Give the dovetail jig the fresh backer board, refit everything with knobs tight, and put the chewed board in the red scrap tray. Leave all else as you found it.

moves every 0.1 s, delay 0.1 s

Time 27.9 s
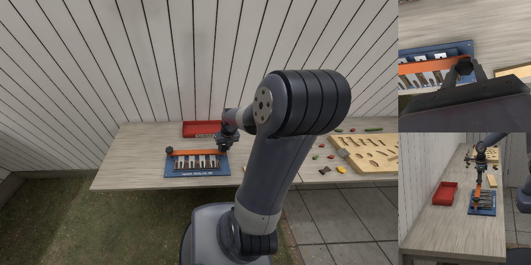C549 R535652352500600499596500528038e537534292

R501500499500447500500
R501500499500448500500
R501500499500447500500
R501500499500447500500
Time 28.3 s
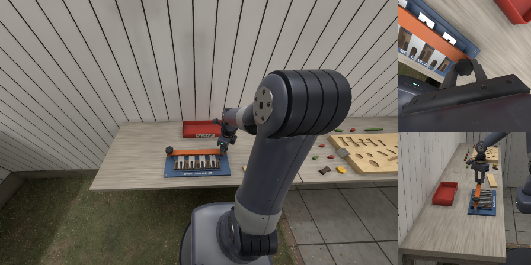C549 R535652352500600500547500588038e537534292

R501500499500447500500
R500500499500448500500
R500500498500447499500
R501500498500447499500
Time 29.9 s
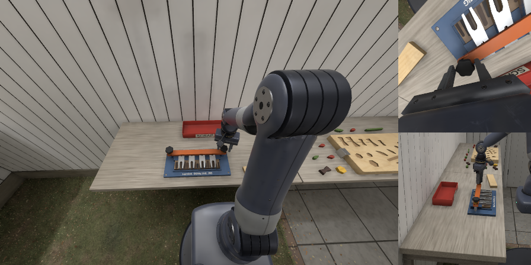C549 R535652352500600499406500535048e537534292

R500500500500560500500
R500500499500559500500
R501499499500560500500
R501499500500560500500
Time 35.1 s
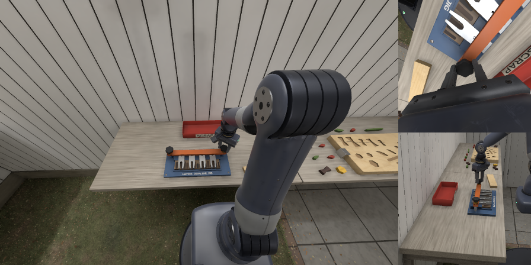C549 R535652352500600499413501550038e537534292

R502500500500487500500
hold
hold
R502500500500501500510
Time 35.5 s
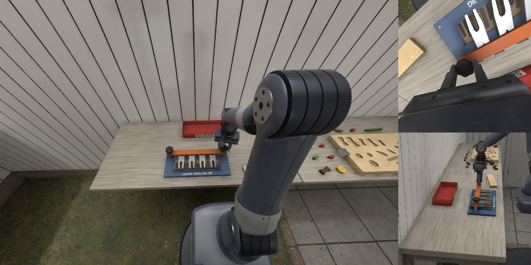C549 R535652352501600499402501520038e537534292

R502500500500506500500
R501500500501527500500
R500499500501548500500
R500499499500557501500
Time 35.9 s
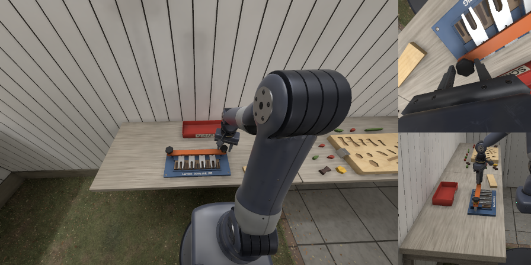C549 R535652352501600499407501537048e537534292

R501499500500559501500
R501500500500560500500
R500500499500559500500
R500500499500560500500
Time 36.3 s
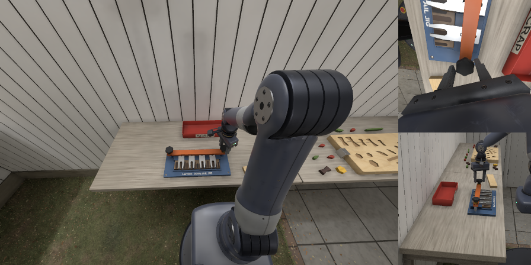C549 R535652352500600500467500595048e537534292

R500499500500560500500
R501499500500560500500
R501500499500559500500
R500500499500559500500
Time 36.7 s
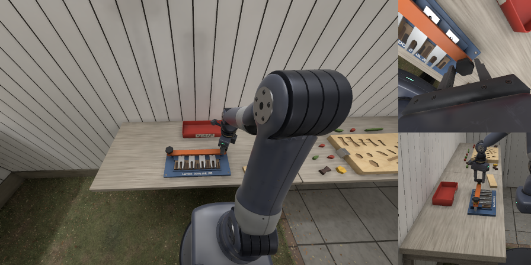C549 R535652352500600499554500584048e537534292

R500500500500559500500
R501500500500559500500
R501499499500559500500
R500499499501559500500
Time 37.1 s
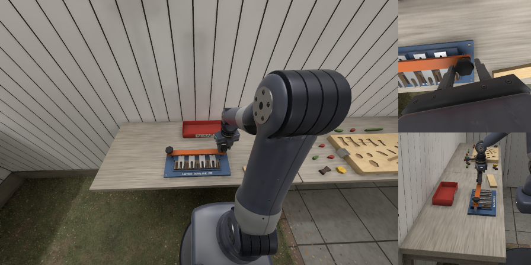C549 R535652352501600499599500511048e537534292

R500500500501559500500
R500500500500559501500
R501500500500559501500
R501499499500559500500
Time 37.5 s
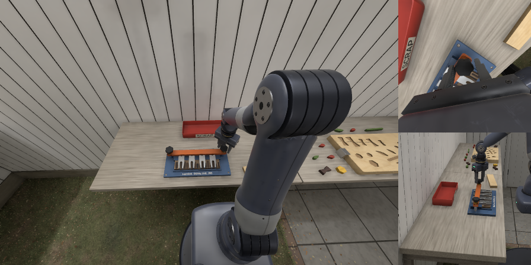C549 R535652352500600499571499430048e537534292

R500499499500559500500
R500500500500560500500
R500500500500560500500
R501500500500559500500
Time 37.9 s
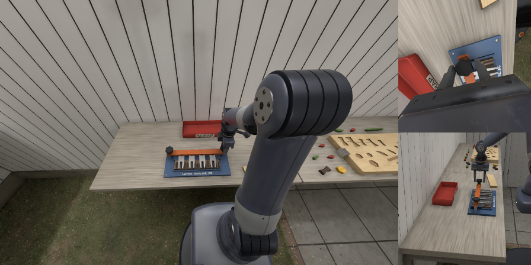C549 R535652352500600499490499400048e537534292

R501499499501560500500
R500499499501558500500
R500500499500555500460
R500500500500536500460
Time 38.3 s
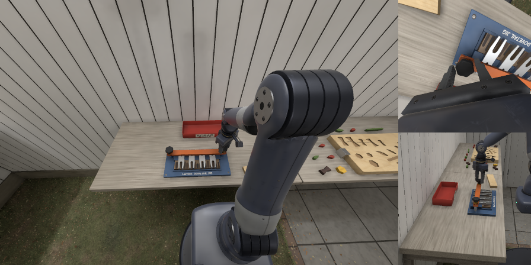C549 R535652352500600500417500444048e537534292

R501500500500510500460
R501499500500478500490
R501499500500453500490
R501499500500442500490
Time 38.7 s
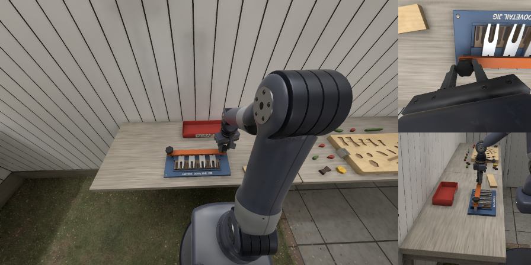C549 R535652352500600499408500460039e537534292

R500499500500440500500
R500499500500440500500
R500499499500440500500
R500499499500440500500
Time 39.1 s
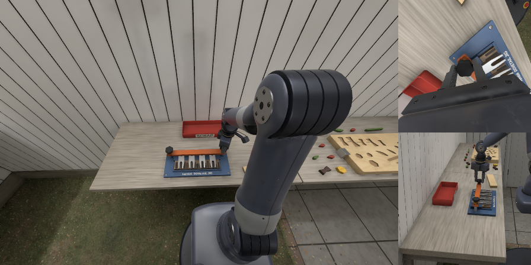C549 R535652352500600499473499404039e537534292

R500499499500441500500
R500499498500440500500
R500499498500440500500
R500499497500440500500
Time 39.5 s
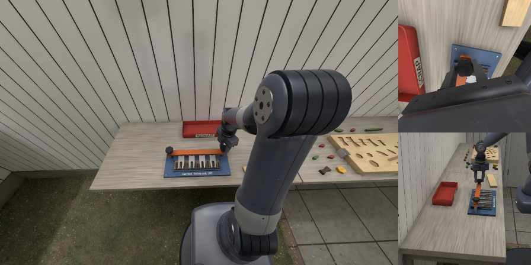C549 R535652352500600499558499418039e537534292

R500499497500440500500
R500499497500439500500
R501499497500439500500
R501499497500440500500
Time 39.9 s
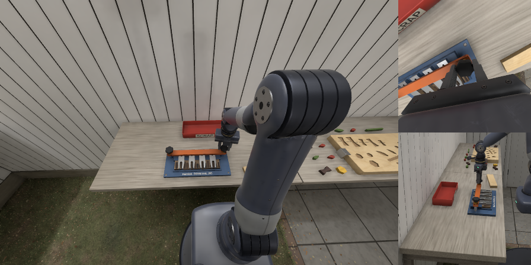C549 R535652352500600499600500494039e537534292

R502499497500440500500
R502499497500440500500
R502499497500439500500
R502499497500440500500
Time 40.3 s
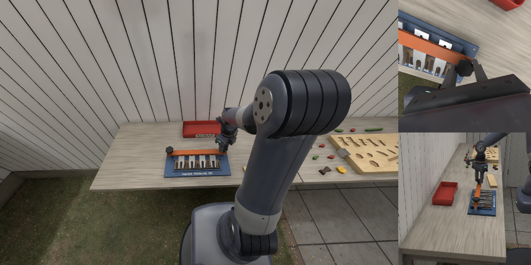C549 R535652352500600499567501575039e537534292

R503499498500440500500
R503499498500440500500
R503499498500439499500
R503499499500441500500
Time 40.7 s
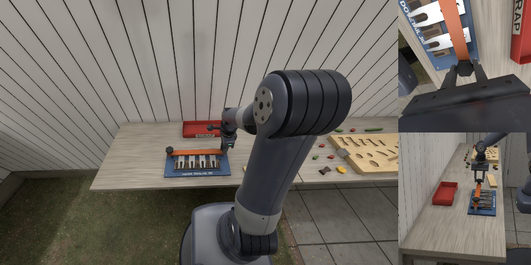C549 R535652352500600499482501598039e537534292

R503499499500441500500
R503499499501441499500
R503499500500444500500
R502499500500464500500
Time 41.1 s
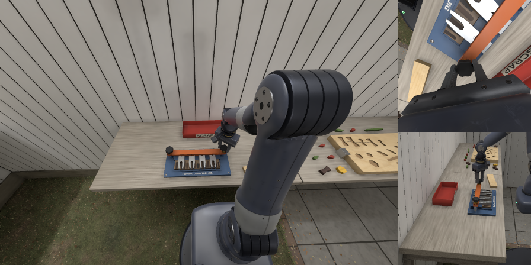C549 R535652352500600499413500549039e537534292

hold
hold
hold
R502499500501501500510
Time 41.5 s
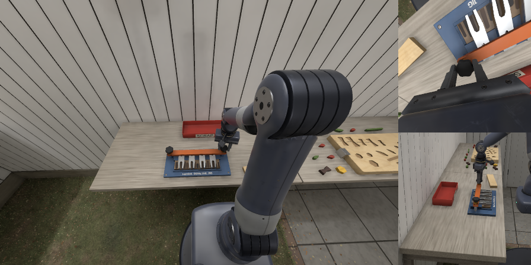C549 R535652352500600499402500519039e537534292

R502499500501506500500
R501499500500526500500
R500500500500547500500
R500500500500557500500
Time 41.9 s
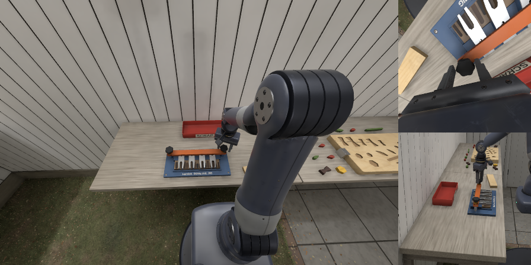C549 R535652352500600499410500545049e537534291

R501500499500559500500
R501500499500559500500
R500499499500560500500
R500499500500560500500
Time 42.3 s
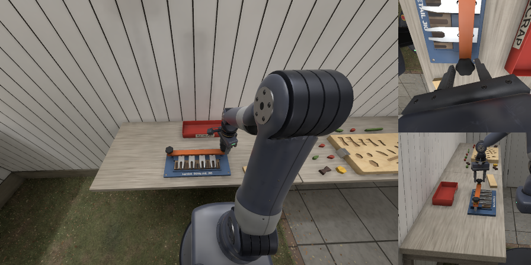C549 R535652352500600499478501598049e537534292

R500500500500559500500
R501500500500560500500
R501500499500560500500
R501499499500560500500
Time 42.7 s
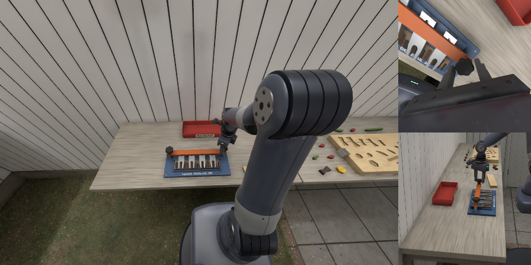C549 R535652352500600499562500578049e537534292

R500499499500559500500
R500500500500559500500
R500500500501559500500
R501500500501559500500
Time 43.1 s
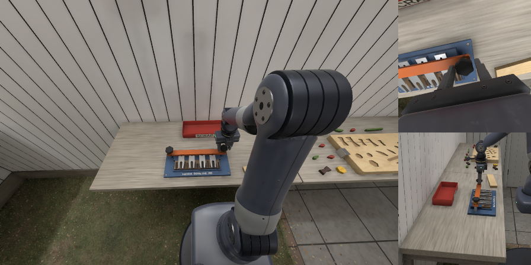C549 R535652352501600499600499501049e537534292

R501499499500560501500
R500499499500559501500
R500500500500560500500
R500500500500560500500
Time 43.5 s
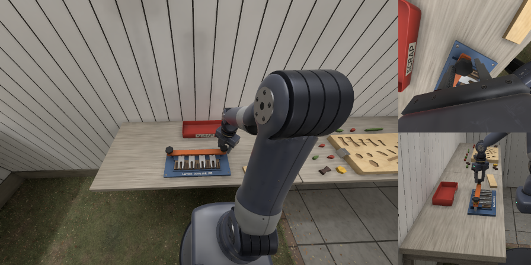C549 R535652352500600499564499423049e537534291

R501500500500559500500
R501499499500559500500
R500499499500560500500
R500500499501561500500
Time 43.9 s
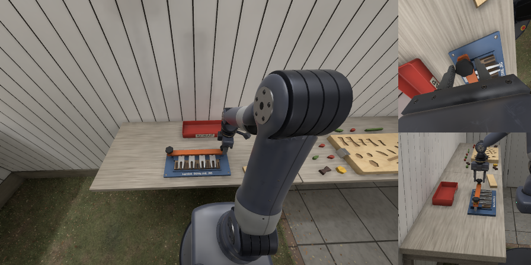C549 R535652352500600499480499402049e537534292

R500500500501560500500
R500499500500559500500
R501499500500555500460
R501500500500535500460
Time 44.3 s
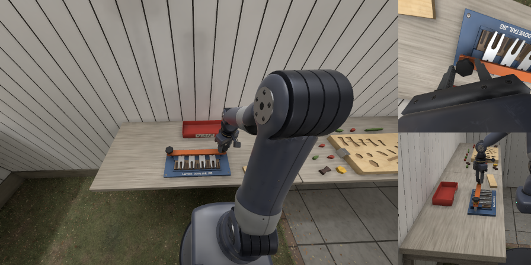C549 R535652352500600499411500454048e537534291

R500500499500511500460
R501500500500479500490
R501500500500453500490
R501500500500442500490
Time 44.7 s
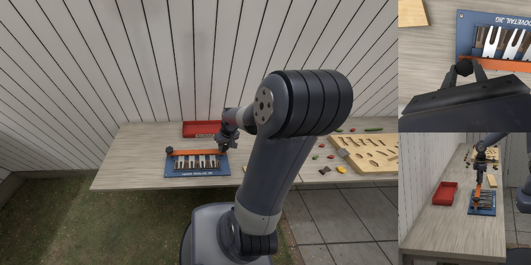C549 R535652352500600499412500452038e537534292

R500500500500439500500
R500500499500441500500
R500500499500440500500
R500500499500441500500
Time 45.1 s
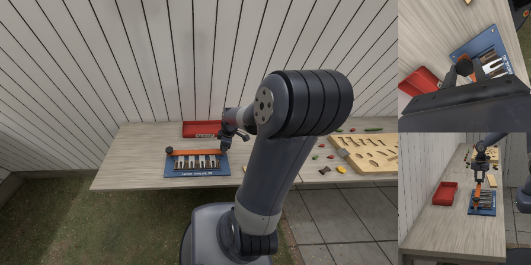C549 R535652352500600500483500402038e537534291

R500500499500440500500
R500500498500439500500
R500500498500440500500
R500500498500441500500
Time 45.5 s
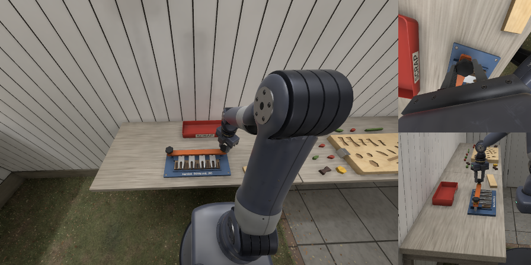C549 R535652352500600500567500426038e537534291

R500500498500441500500
R501500497500440500500
R501500497500440500500
R501500497500439500500
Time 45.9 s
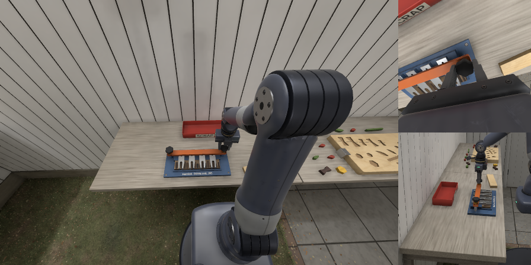C549 R535652352500600500600500505038e537534291

R501500497500440500500
R502500497500440500500
R502500497500440500500
R502500498500440499500
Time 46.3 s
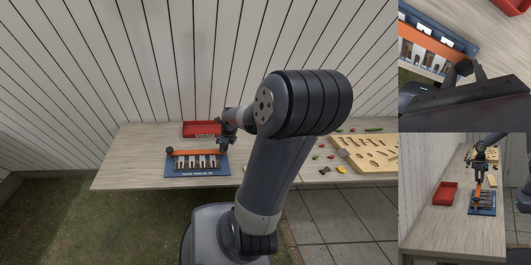C549 R535652352500600499558501581038e537534291

R502500498500440499500
R502500498500439500500
R503500498500440500500
R503500499500440499500
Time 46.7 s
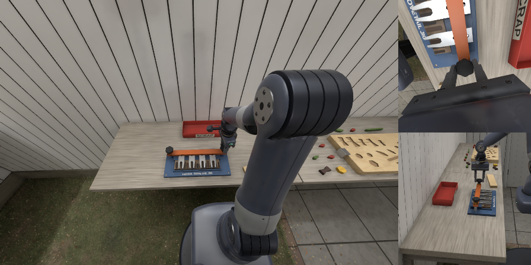C549 R535651352500600499472501596038e537534292

R502500499500441499500
R502500499500441500500
R502500499500443500500
R502500500500464500500
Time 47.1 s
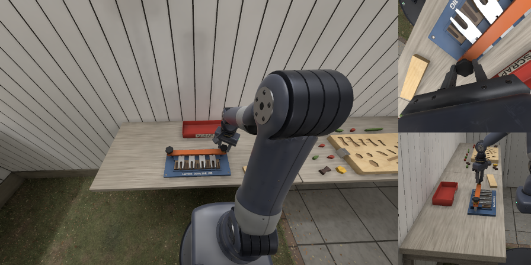C549 R535651352500600499408500540038e537534292

hold
R502500500500498500500
hold
hold
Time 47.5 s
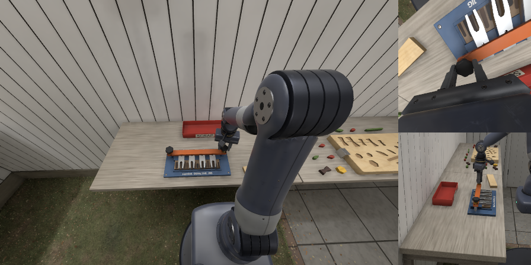C549 R535651352500600499402500519038e537534292

R502500500500502500510
R502500500500506500500
R501500500500526500500
R500500499500548500500
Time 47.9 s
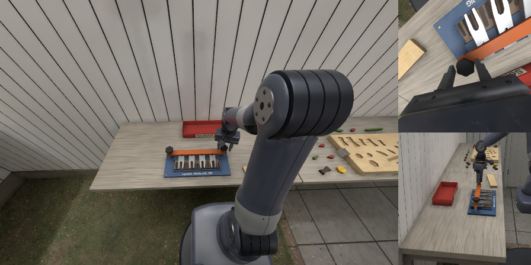C549 R535652352500600499404500527048e537534292

R500499499500558500500
R500499500500559500500
R500500500500560500500
R500500499500559500500
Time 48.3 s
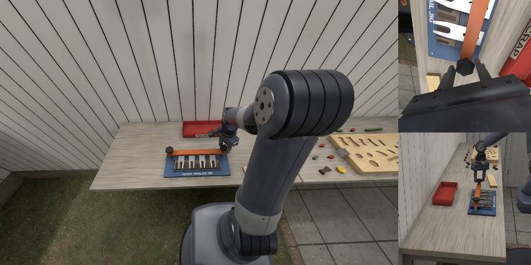C549 R535651352500600499457501590048e537534291

R501500499500560500500
R501499500500559500500
R501499500500560500500
R500500500500559500500
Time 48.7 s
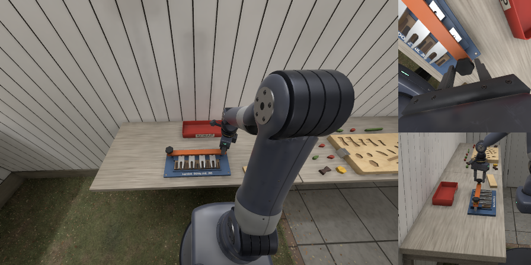C549 R535651352500600499544501590048e537534291

R500500499500559500500
R500500499500560500500
R501499499500560500500
R501499500500560500500
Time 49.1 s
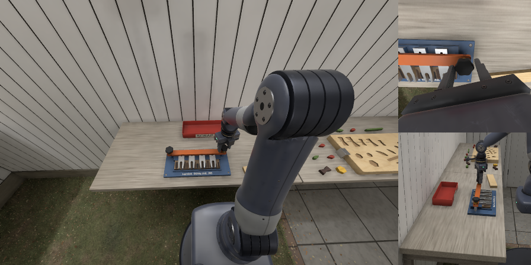C549 R535652352500600499597500522048e537534291

R500500500500559500500
R500500500500559500500
R500500500500560500500
R501499499501560500500
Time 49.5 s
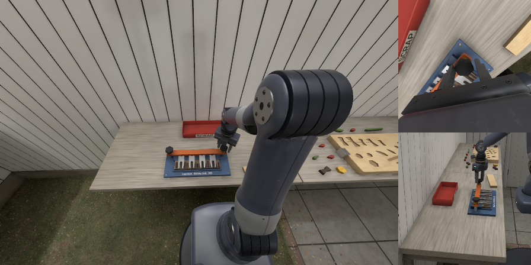C549 R535651352501600499579499438048e537534292

R501500499501560500500
R501500499500560501500
R500500500500559501500
R500499500500560500500
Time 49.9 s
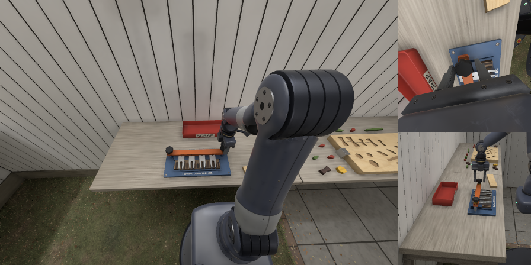C549 R535652352500600499501499400048e537534291

R500499500500559500500
R500500499500560500500
R501500499500560500500
R501499500500555500460
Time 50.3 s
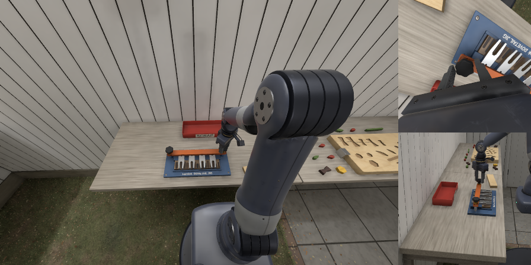C549 R535652352500600499422499437048e537534291

R500499500500535500460
R500500499500510500460
R501500500501478500461
R501500500500453500500
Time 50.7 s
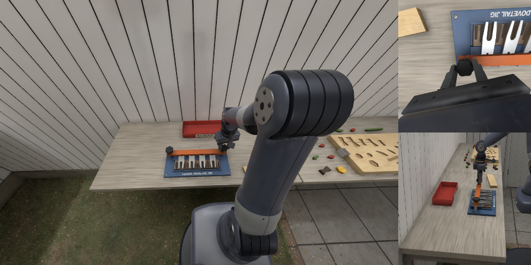C549 R535651352500600499405499468038e537534291

R501500500500443499500
R501499499501441500500
R500499499500440500500
R500499499500440500500
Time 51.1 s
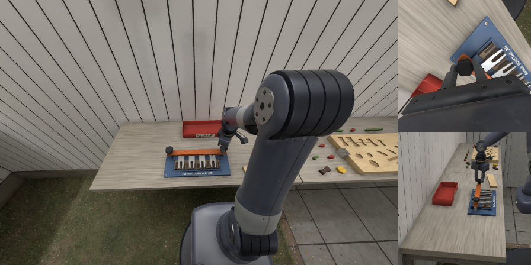C549 R535651352500600499461499408038e537534291

R500499499500440500500
R500499499500440500500
R500499498500440500500
R500499498500441500500
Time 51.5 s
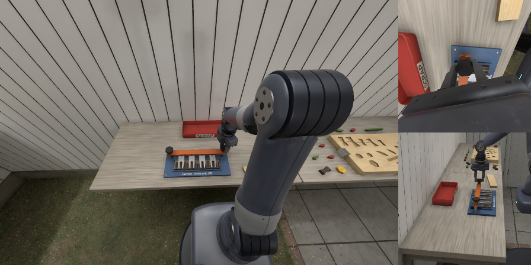C549 R535651352500600499548499412038e537534291

R500498498500440500500
R500498498500440500500
R501498498500440500500
R501498497500440500500
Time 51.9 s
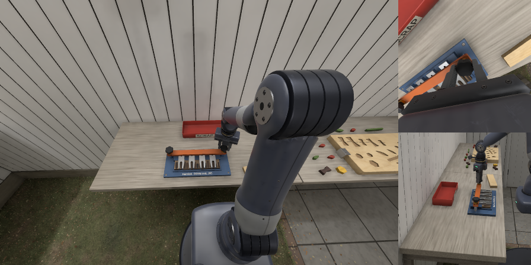C549 R535651352500600499598500482038e537534291

R501498497500440500500
R501498497500439500500
R502498497500439500500
R502498498500439500500
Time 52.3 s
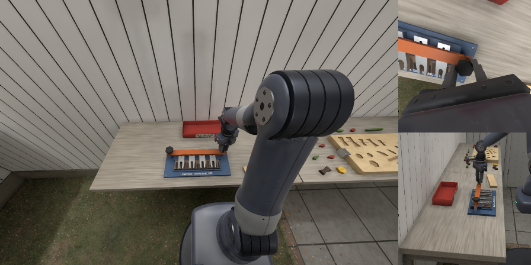C549 R535651352500600500575500566038e537534291

R502497498500441500500
R502497498500441500500
R502497498500441500500
R502497498500440499500
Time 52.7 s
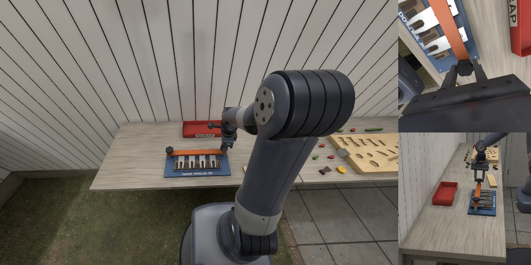C549 R535651352500600500496500600038e537534291

R502497499500440499500
R502497499500441500500
R502498499500441500500
R501499499500444500500
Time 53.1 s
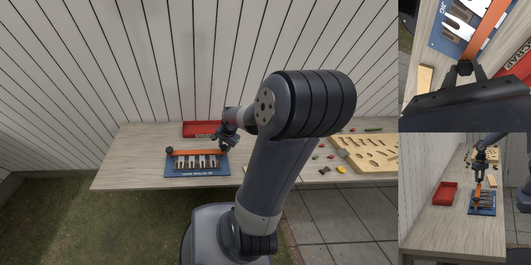C549 R535650352500600499419500559038e537534291

R500500500500465500500
R500500500
R500499500500498500500
R501499499
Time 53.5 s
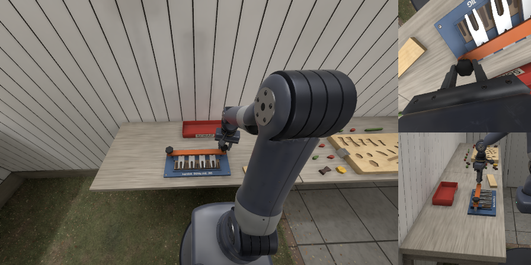C549 R535650352500600499402500520038e537534291

hold
R501499499
R500494500
R501489500500501500500
R504491504500507500500
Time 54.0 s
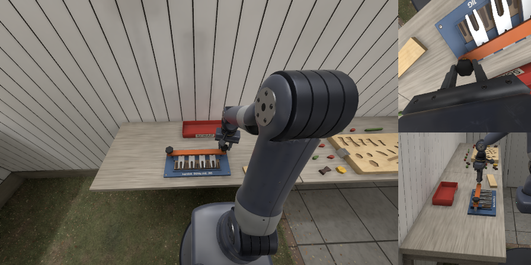C549 R535649352500600499402500520038e537533290

R509497510500514500500
R516506519500526500500
R522515526500536500500
R526520532500543500500
